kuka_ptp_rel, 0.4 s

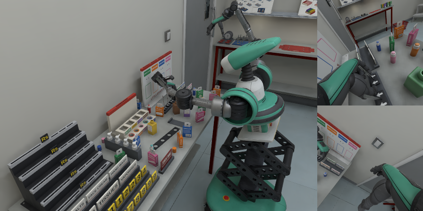R joints 163 67 -90 83 96 -110 17, 443 -399 1237, 0 0 -100, 100 0 0, 96, tips 15 -12 123, 21 106 124, 4 106 125, -13 107 122, -28 104 102. L joints 101 7 -79 43 119 -84 -48, 591 -42 856, -33 0 -94, -3 100 0, 24, tips 15 -20 124, 16 -74 125, 6 -43 74, -10 -40 66, -21 -39 60. Torso joints 136. Base. Camera -129 1293 1675, 47 -73 -51, -85 -52 -3

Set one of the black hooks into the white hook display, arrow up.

R: PTP_REL {A1 -0.04, A2 -0.03, A3 -0.02, A4 -0.06, A5 -0.01, A6 0.03, A7 -0.03}
L: PTP_REL {A1 -0.61, A2 0.06, A3 0.00, A4 0.06, A5 -0.30, A6 0.35, A7 -0.32}
L: GRIP(24.4)
